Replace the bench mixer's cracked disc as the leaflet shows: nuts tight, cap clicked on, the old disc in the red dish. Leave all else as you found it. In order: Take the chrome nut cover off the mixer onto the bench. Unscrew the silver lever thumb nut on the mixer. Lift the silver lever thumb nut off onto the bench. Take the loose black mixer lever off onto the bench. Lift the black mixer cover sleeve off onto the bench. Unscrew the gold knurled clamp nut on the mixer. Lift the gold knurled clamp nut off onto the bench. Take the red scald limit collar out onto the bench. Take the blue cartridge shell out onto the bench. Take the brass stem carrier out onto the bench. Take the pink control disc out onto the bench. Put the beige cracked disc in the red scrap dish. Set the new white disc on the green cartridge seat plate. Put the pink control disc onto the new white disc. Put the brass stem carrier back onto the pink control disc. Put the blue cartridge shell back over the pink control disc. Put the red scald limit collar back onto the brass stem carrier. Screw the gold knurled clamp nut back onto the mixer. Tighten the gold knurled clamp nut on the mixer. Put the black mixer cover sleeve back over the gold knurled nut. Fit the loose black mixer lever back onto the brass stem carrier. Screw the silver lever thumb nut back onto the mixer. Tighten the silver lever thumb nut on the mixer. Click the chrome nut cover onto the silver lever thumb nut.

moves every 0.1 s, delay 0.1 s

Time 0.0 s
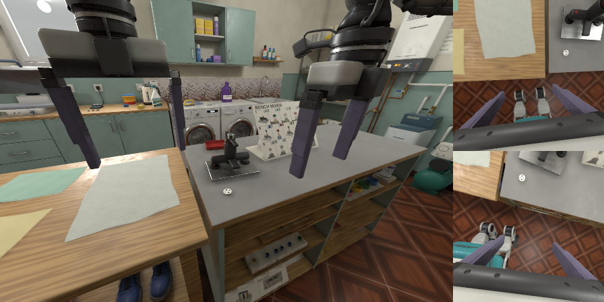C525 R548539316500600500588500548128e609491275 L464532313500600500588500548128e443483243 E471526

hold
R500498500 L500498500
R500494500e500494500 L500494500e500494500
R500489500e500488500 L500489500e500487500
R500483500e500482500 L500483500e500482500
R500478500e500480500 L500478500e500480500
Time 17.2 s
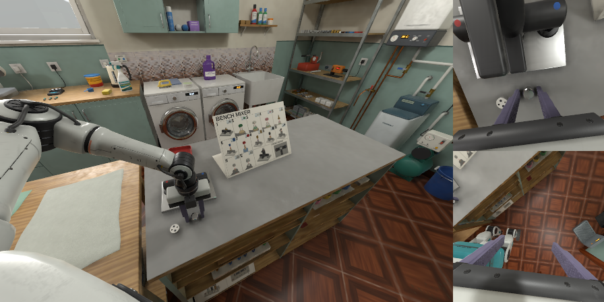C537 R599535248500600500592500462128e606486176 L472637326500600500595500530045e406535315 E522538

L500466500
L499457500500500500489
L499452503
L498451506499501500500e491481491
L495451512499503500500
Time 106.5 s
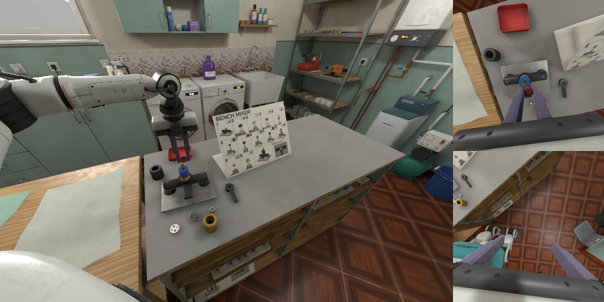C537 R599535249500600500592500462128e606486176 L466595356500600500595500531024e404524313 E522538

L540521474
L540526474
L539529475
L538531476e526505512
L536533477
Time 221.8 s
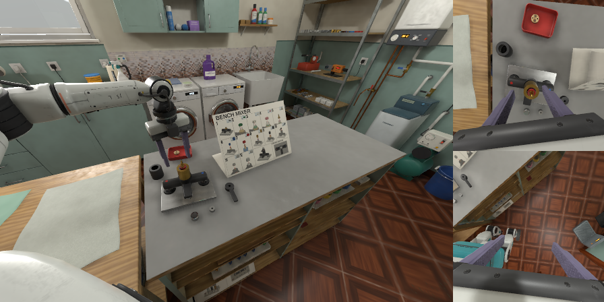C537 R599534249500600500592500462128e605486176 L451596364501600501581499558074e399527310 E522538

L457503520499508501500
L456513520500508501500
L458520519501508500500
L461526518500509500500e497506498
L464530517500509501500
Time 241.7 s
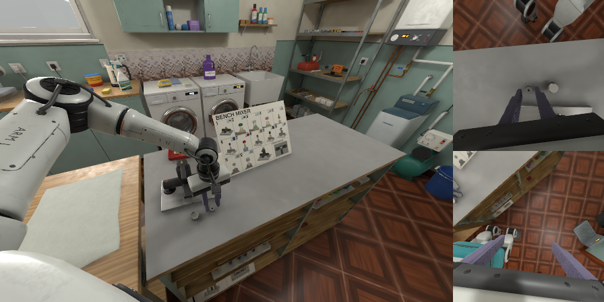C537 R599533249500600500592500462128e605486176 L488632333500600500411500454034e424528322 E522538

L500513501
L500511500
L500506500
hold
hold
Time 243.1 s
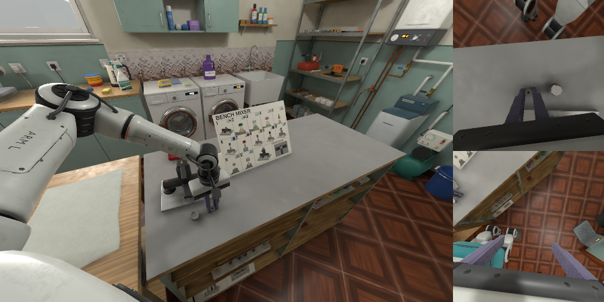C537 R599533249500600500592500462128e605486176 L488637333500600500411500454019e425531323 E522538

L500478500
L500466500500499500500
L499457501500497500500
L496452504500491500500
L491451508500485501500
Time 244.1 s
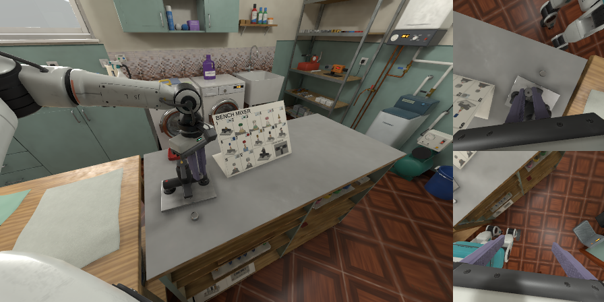C537 R599533249500600500592500462128e606486176 L475595345501600500446501416019e408516313 E522538

L466483532500473501500
L466493531500474501500
L469502527500477501500
L479510518501481501500
L490513510501486500500
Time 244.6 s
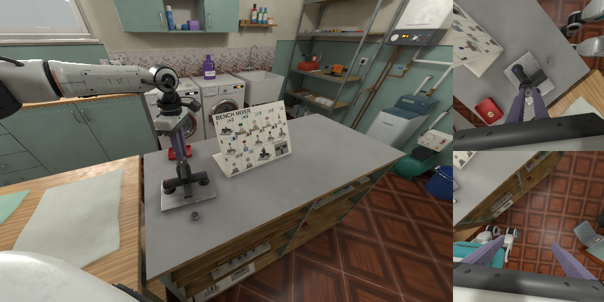C537 R599533248500600500592500462128e606486176 L459592360500600500489500401019e404517310 E522538

L497509504501492500500
hold
hold
hold
L500501500
L500502499
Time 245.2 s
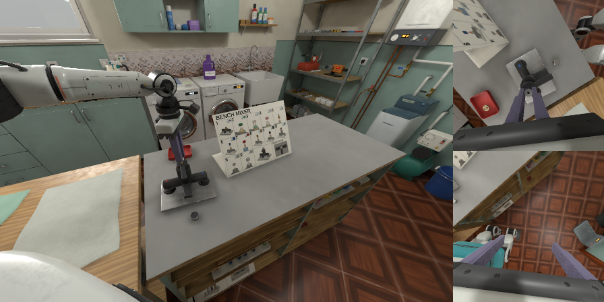C537 R599533249500600500592500462128e605486176 L458594361500600501496501400019e403518310 E522538

L500504499
L500505500
L500505500
L500505500
hold
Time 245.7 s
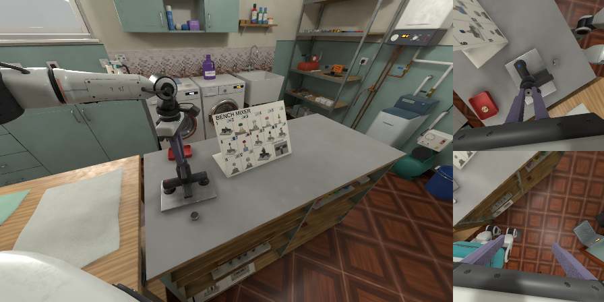C537 R599533249500600500592500462128e605486176 L458597361500600500496500400019e403519310 E522538

L500501500
hold
hold
L500501500500523500500
L500501500500546500500e500501501
L500501500500553500500
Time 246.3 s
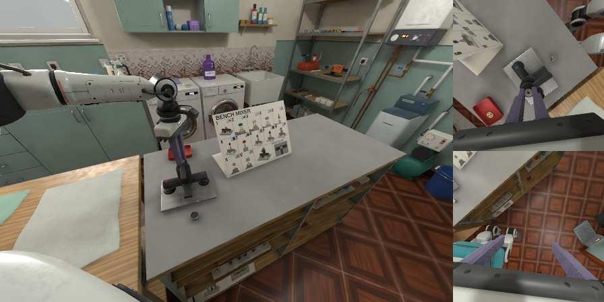C537 R599534249500600500592500462128e606486176 L458597361500600501463501407019e403519311 E522538

L500501500500551500500
L500501500500538500500
L500501500500525500500
L500501500500519500500
L500501500499518500500
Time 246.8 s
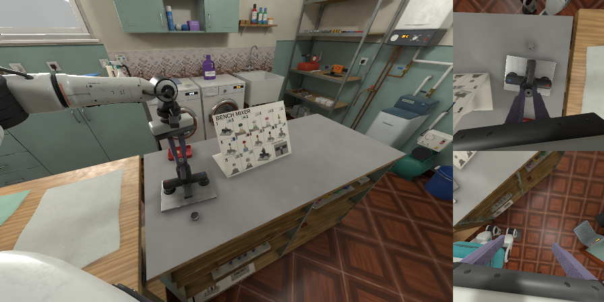C537 R599534249500600500592500462128e606486176 L458598361500600501414500450019e402521311 E522538

L499501500499517500500
L500501500500520500500
L500501500500533500500e499500499
L500501500500546500500
L500501500500552500500
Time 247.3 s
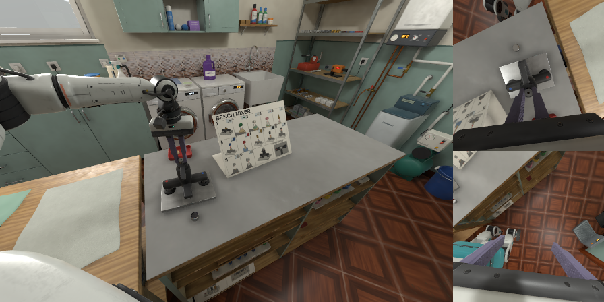C537 R599534249500600500592500462128e605486176 L458597361500600500400500504019e402522311 E522538

L499501500500553500500
L499501500499553500500e499500499
L500502500499553500500
L500502500500554500500
L500501499500554500500
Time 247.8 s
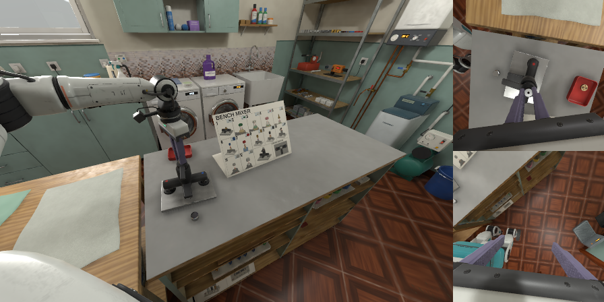C537 R599533249500600500592500462128e605486176 L458597361500600500451500587019e402523311 E522538

L500501500499554500500
L500501500499554500500e501501501
L500501500499553500500
L500501499500553500500
L500502499500554500500
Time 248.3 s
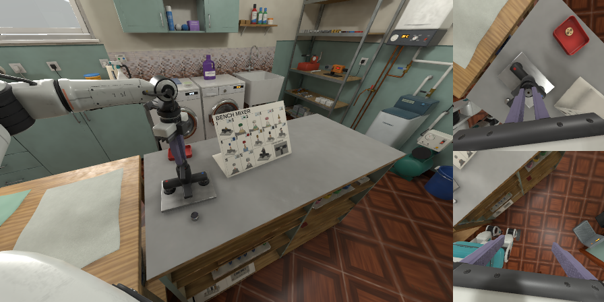C537 R599534249500600500592500462128e606486176 L458598361500600500548500588019e402525311 E522538

L500502500499554500500e500501500
L500501500499553500500
L500501500500553500500
L500501500500554500500
L500501500500554500500e501501501
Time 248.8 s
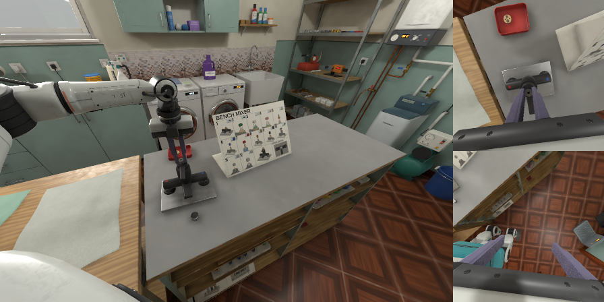C537 R599534249500600500592500462128e606486176 L458598361500600500600500504019e401527312 E522538

L500501500500553500500
L500502500500550501512
L500501500500531500500
L500501500500511500500
hold
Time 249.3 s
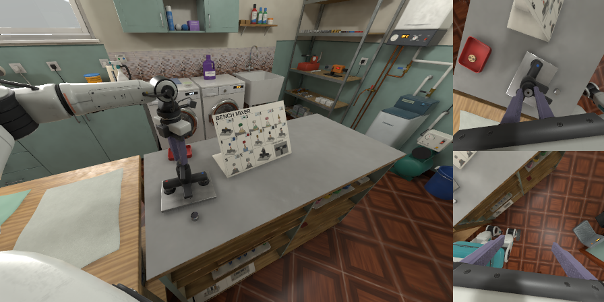C537 R599534249500600500592500462128e606486176 L458598361500600500580500440031e401527311 E522538

L500500500
hold
hold
L500500500500476500500e501496500
L500500500500453500500
L500499500500446500500
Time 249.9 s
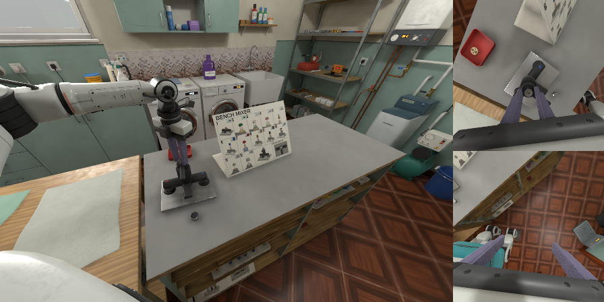C537 R599534249500600500592500462128e606486176 L458598361500600500596500471031e401526312 E522538

L500500500500446500500
L500500500500446500500e501497500
L500500500500445500500
L500499501500445500500
L500500500500446500500e500497499
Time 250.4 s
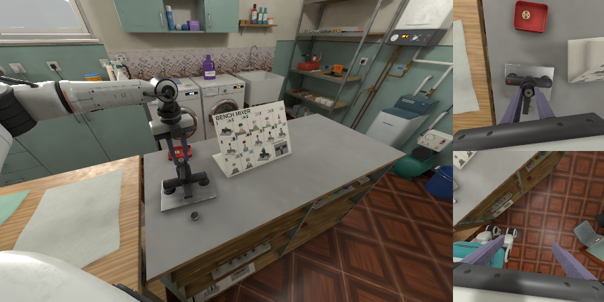C537 R599534249500600500592500462128e606486176 L458598361500600500574500568031e402526312 E522538

L500500500500446500500
L501500500500446500500
L500500500500445500500e500496499
L500500500501445500500
L500500500501446500500
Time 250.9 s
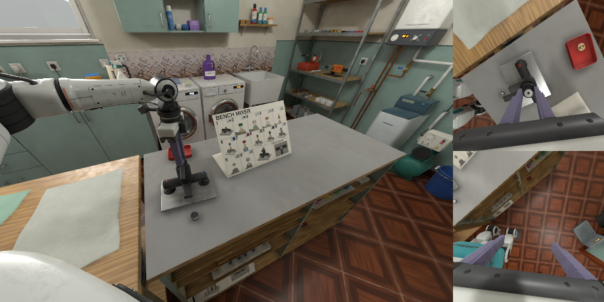C537 R599533249500600500592500462128e605486176 L458598361500600500479500598031e402524311 E522538

L500500500500446500500
L500500500500445500500e500496499
L500500500500445500500
L500500500500446500500
L500500500500446500500e501495499
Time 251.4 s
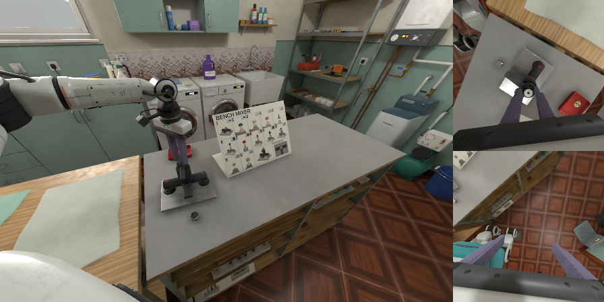C537 R599534249500600500592500462128e605486176 L458598361500600500405500532031e402523311 E522538

L500500501500446500500
L500499500500445500500
L500500500500445500500
L500500500500446501500e502495500
L500500500500446501500
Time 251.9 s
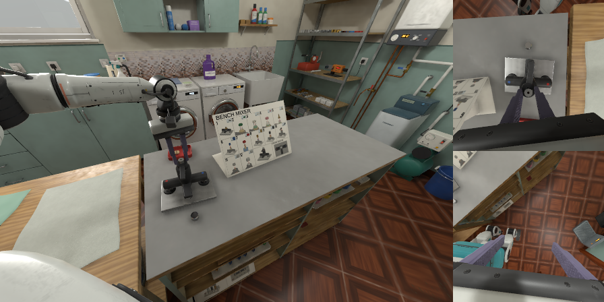C537 R599533249500600500592500462128e606486176 L458598361500600500425500434031e403520311 E522538

L500499500500445500500
L500500500500445500500
L500500500500450500500e502494499
L500500500500469500500
L500500500500489500500
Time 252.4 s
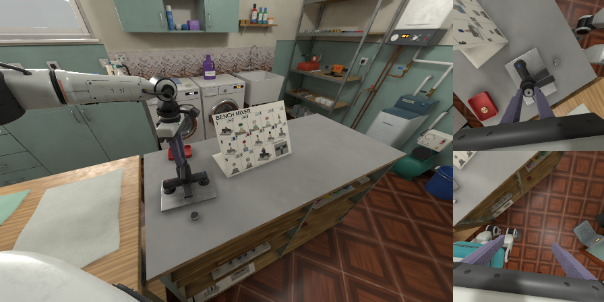C537 R599533248500600500592500462128e605486176 L458597361500600500504500400031e403518310 E522538

hold
L500500500500500501469
L500500500
hold
hold
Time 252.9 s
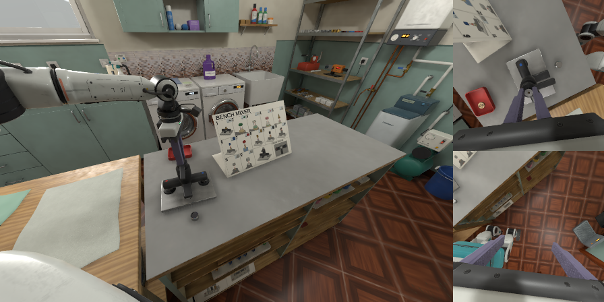C537 R599533249500600500592500462128e605486176 L458597361499600500506500400020e404518311 E522538

hold
hold
L500500500500523500500
L500500500500547499500
L500500500500554499500
L500500500500554500500e499502500
